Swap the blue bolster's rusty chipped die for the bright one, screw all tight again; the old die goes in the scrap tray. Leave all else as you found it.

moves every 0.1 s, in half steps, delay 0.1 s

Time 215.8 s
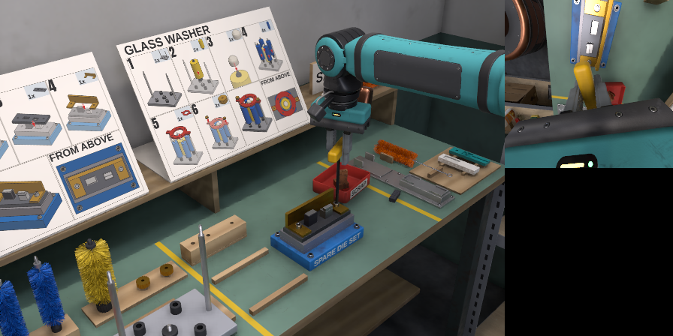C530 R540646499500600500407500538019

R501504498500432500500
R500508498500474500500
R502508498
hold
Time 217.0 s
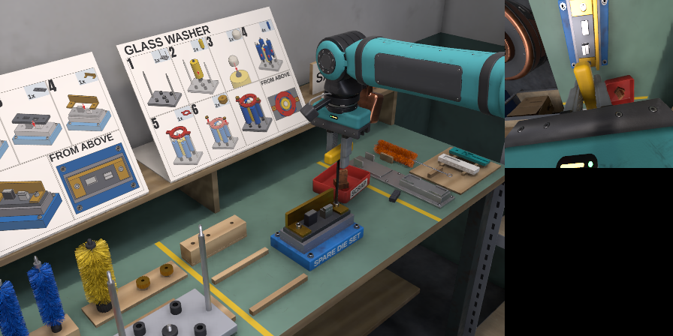C530 R540647499500600500425499566019

R501500498500536500500
hold
hold
hold
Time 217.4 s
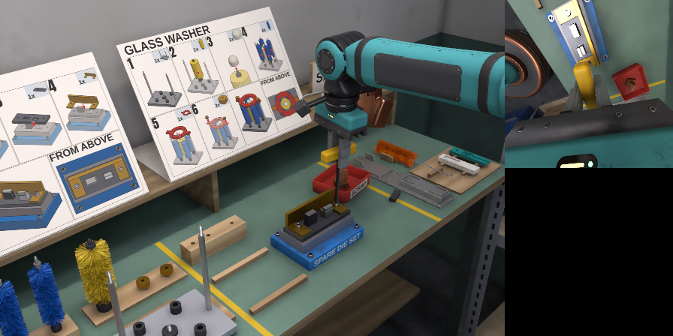C530 R540647499500600500447500585019

R501500498500524500500
R501500498500540500500
R501500498500538500500
hold
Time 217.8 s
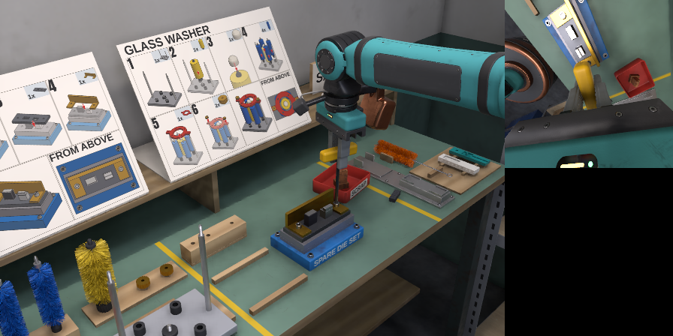C530 R540647499500600500456500590019

hold
hold
R503498499500496500500
R503494499500488500500
R501474498500488500500
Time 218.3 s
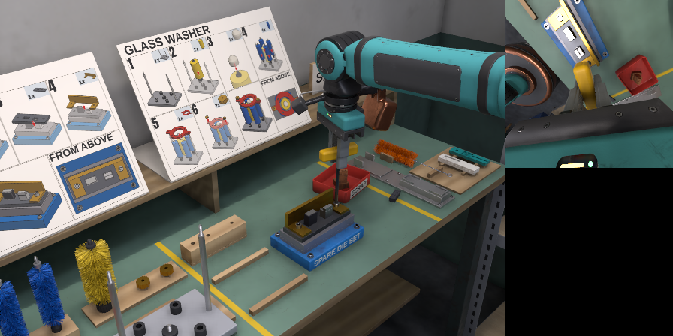C530 R540648499500600500462500592019

R496454494500490500500
R476450475500474500500
R453462455500450500500
R433480439500422500500
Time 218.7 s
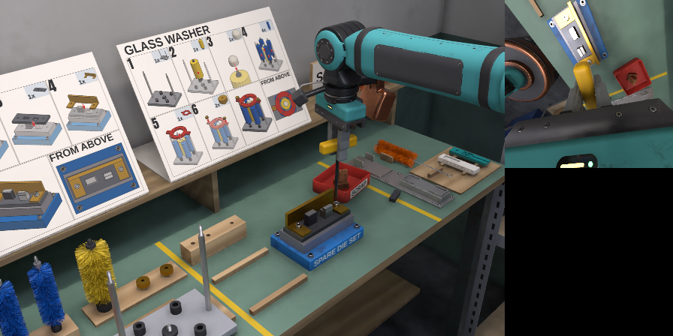C530 R539642498500600500452500588019

R425490433500402500500
R426496432499392501500
R433498439500392503500
R450506454499406503500
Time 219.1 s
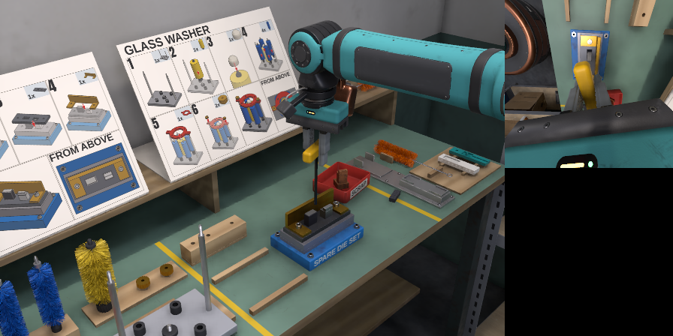C530 R526639487501600500412501548019

R469518470501424502500
R485528486500454500500
R496530494
R500520498
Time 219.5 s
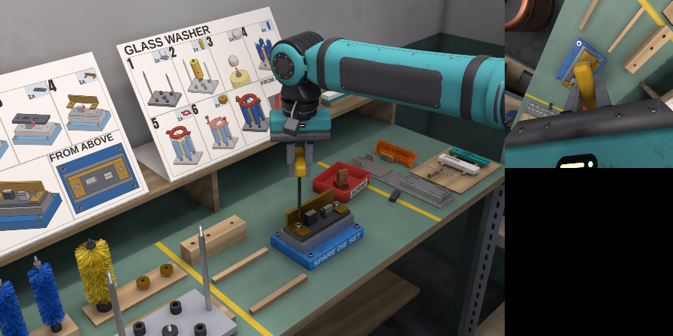C530 R518642480500600500400500498019

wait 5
R502498500
hold
hold
hold
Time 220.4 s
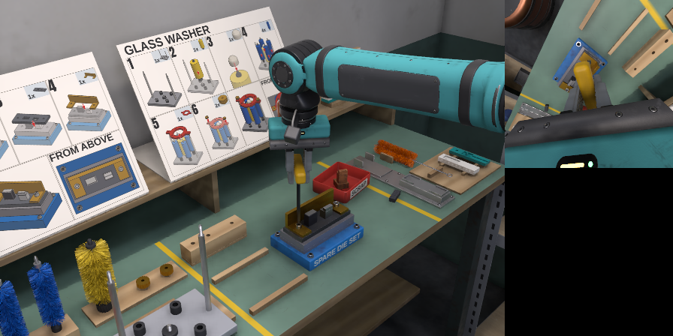C530 R518645480500600500400500497019

R502502498
R502504498
R502504498
R502504500
R502506500
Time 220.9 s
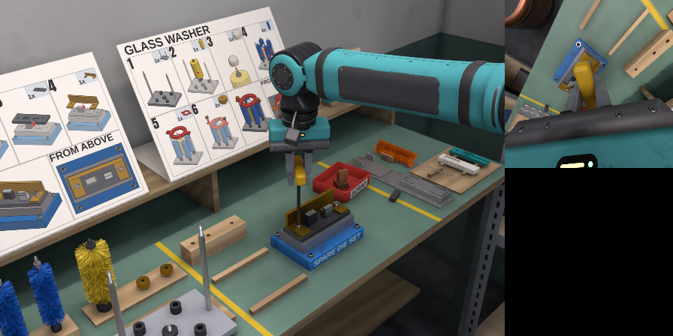C530 R518646480500600500400500497019

R502506500
hold
hold
R502498498500538500500
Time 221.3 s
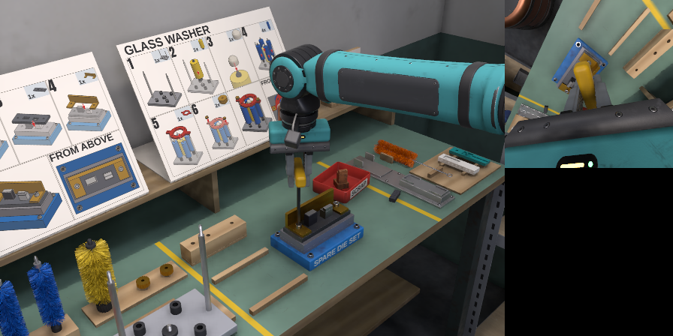C530 R518647480500600500400500497019

R502498500500578500500
R502498500500604500500
R502498500500610500500
R502498499500610500500
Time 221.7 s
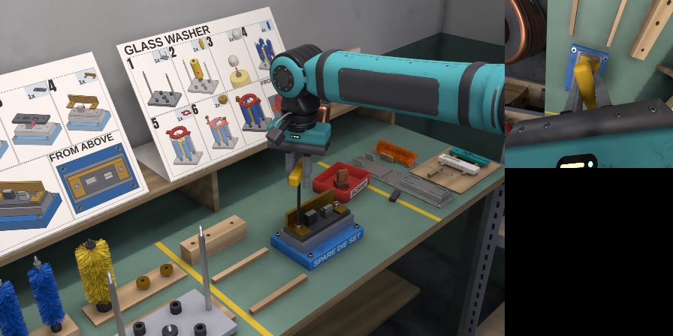C530 R518647480500600500410500543019

R502498499500604500500
R502498499500570500500
R501498498500536500500
hold
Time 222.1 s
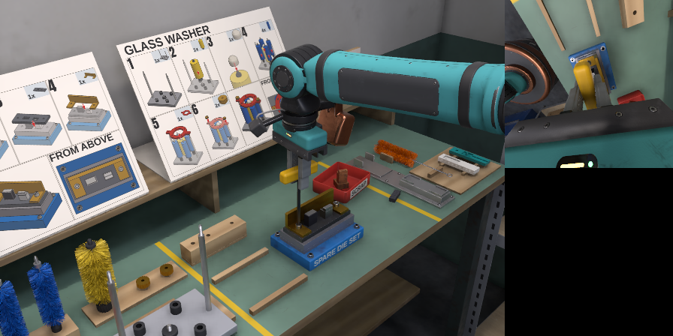C530 R518647480500600500446500584019

hold
hold
R503498499500522500500
R503498499500538500500
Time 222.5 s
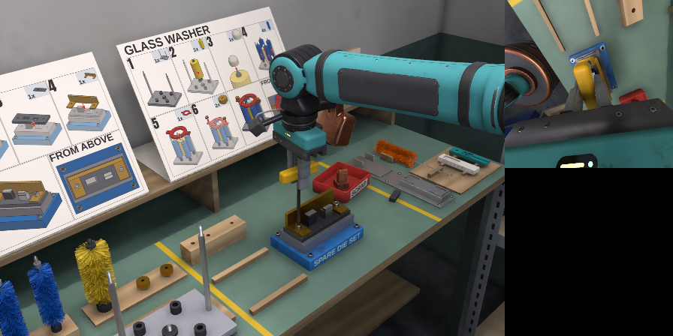C530 R518647480500600500447500585019

R503498499500536500500
hold
hold
hold
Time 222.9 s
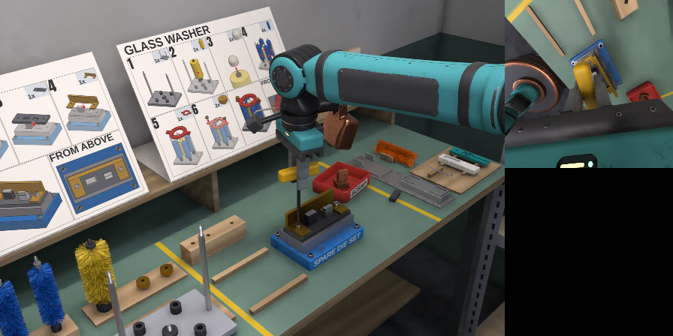C530 R518647480500600500462500592019

R503498499500496500500
R503492499500488500500
R503470499500488500500
R497444501500492500500
R478428509502494501500
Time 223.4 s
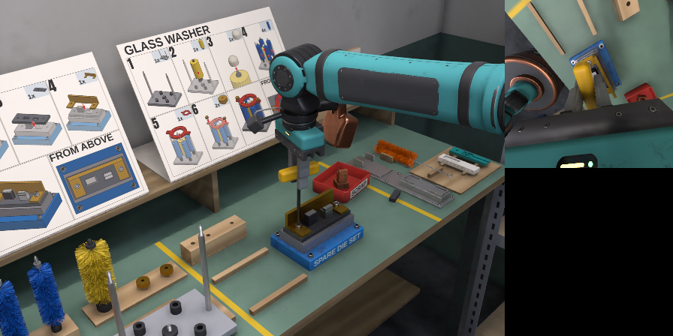C530 R518646480500600500457500590019

R453434519500490500500
R424462532500486500500
R405488541500482500500
R395504545499482502500
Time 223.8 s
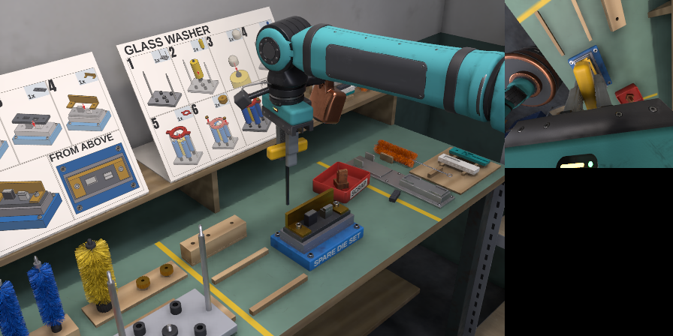C530 R513636483500600500453500588019

R392510545499482502500
R399526543499482502500
R412546537502480501500
R441564524502484501500
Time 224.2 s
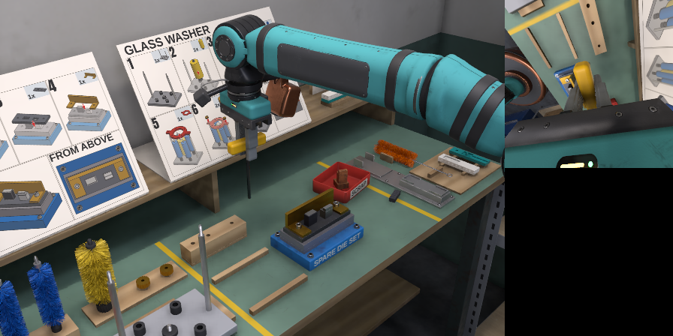C530 R491637492500600500442501581019

R469570511502486501500
R492560504
R500546500
R503524500
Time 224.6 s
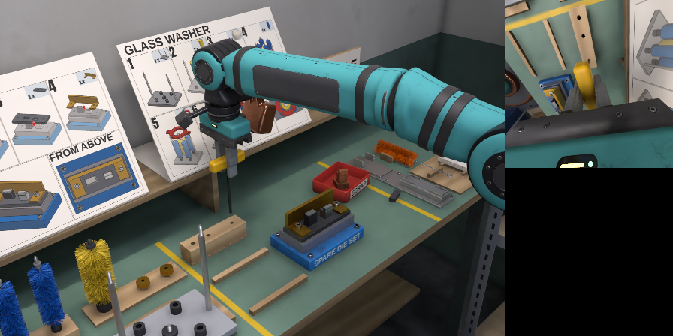C530 R482650496500600500434500575019

hold
hold
hold
R503502500
R504508501
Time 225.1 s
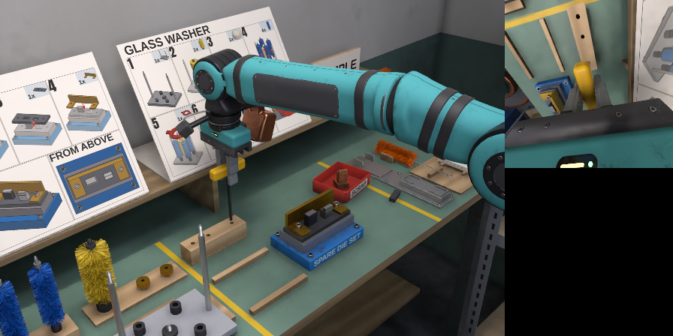C530 R483653496500600500434500575019

R504512501
R503512500
R501514498
R501514498
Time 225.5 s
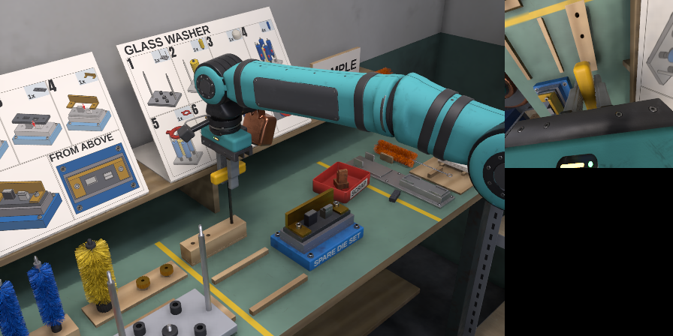C530 R483656496500600500434500575019

R503510500
R503502500
hold
hold
R503510500
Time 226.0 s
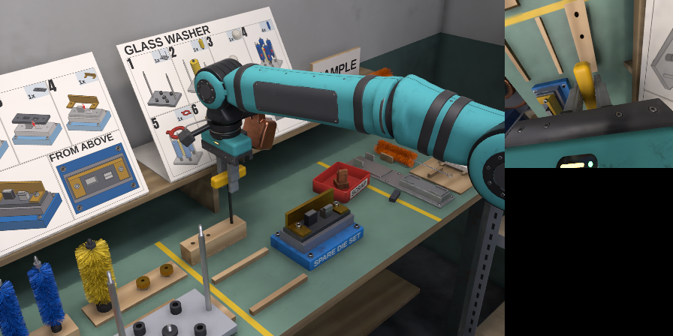C530 R483658496500600500434500575019

R503524500
R503530500
R501522498
R501510498
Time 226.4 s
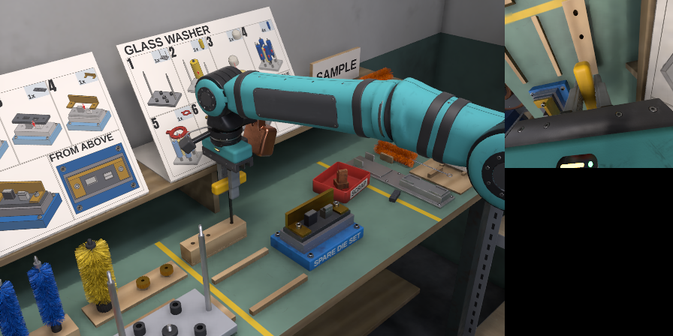C530 R483663496500600500434500575019

hold
hold
hold
R503496500500500500529
hold
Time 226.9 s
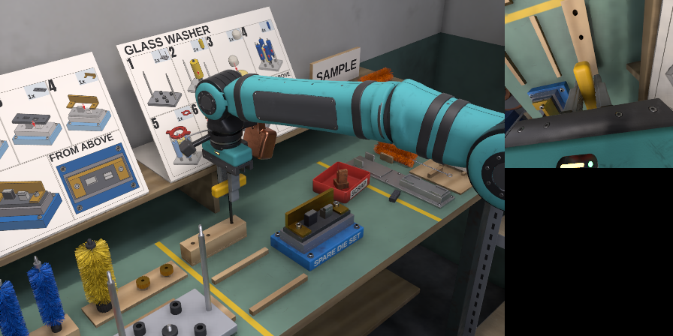C530 R483664496500600500434500575019

hold
hold
hold
hold
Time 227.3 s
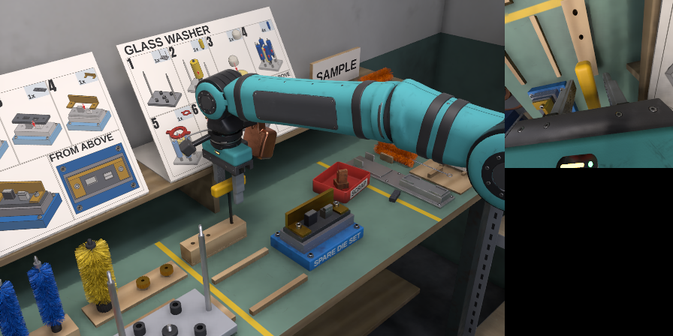C530 R483664496500600500434500575048

hold
R501470498
R501442498500500503500
R503418500508500507500
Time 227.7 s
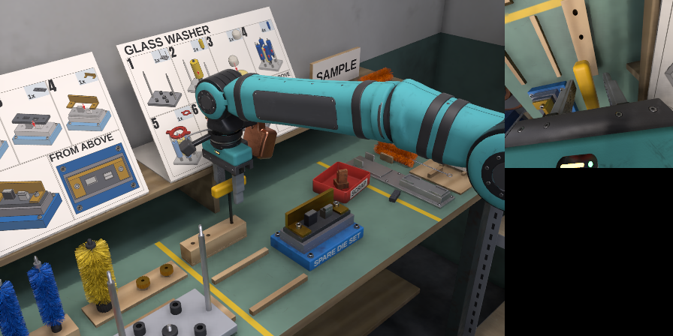C530 R483663496500600500434500575048

R504414501514500512500
R510426495523500520500
R518442489529500525500
R531462479533500526500
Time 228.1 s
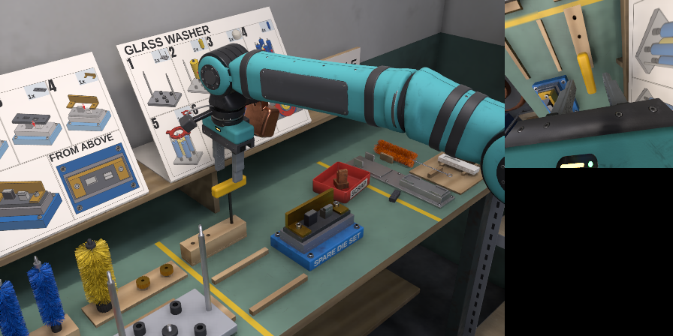C530 R483648496494600508435490575048

R541476475534500527500
R548484470534500527500
R552486465534500527500
R550488464534500527500
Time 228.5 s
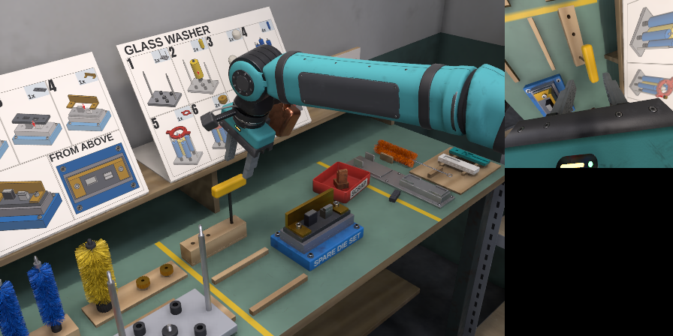C530 R488643492479594526438467571048

R550488464533500526500
R542490470527500521500
R534492477521500516500
R519494488
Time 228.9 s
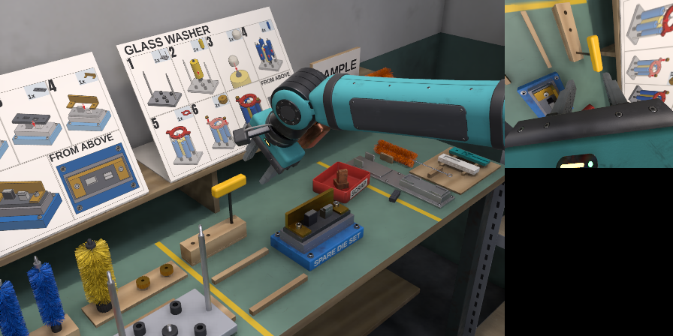C530 R498641485463581546446441560048

R508496494504500504500
hold
hold
hold
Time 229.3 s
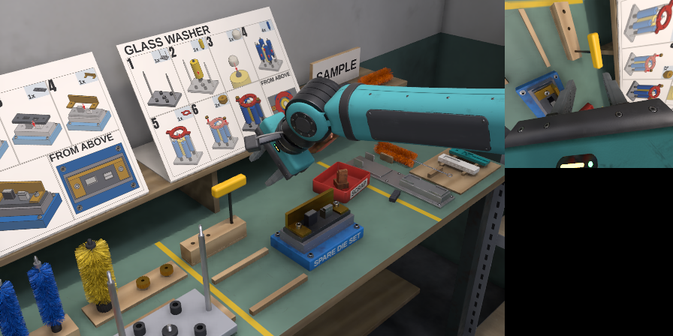C530 R500641484460577550449436557048

hold
hold
hold
hold
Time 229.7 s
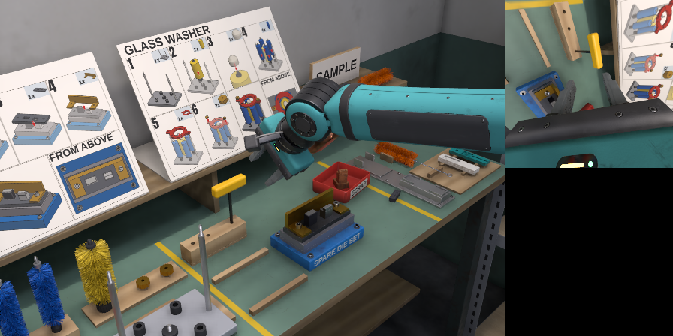C530 R500641484460577550449436557048

hold
hold
hold
hold
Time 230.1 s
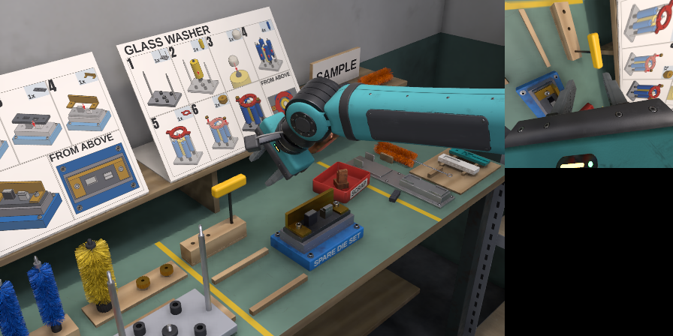C530 R500641484460577550449436557048

done
